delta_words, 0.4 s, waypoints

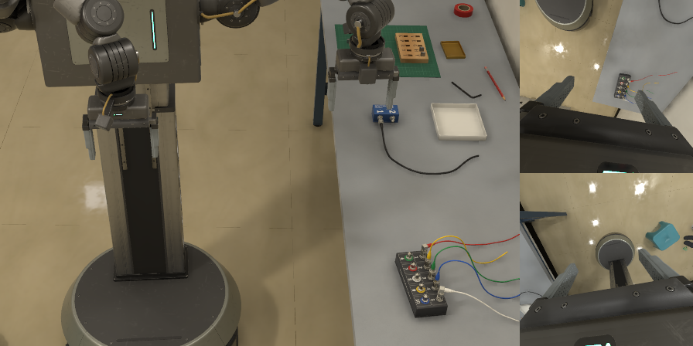R -251 1047 1293, 0 100 0, -100 0 -8, 110. L 224 1030 1439, 0 100 0, 100 0 8, 110. Camera 1424, 1 65 76, 100 -1 0

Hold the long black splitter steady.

R right 0 cw 9 close 58 L right 11 down 26 away 25 tipaway 4 cw 12 close 18
